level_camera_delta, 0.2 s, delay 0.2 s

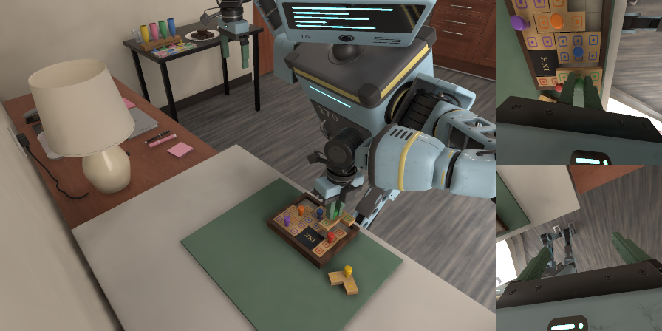R -60 378 1028, 0 100 0, -54 0 84, 110. L 193 623 568, 0 100 0, 90 0 43, 16. Base. Camera 714, -3 63 78, 100 5 0

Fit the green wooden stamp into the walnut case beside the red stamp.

L500521500500500500484 B500500500
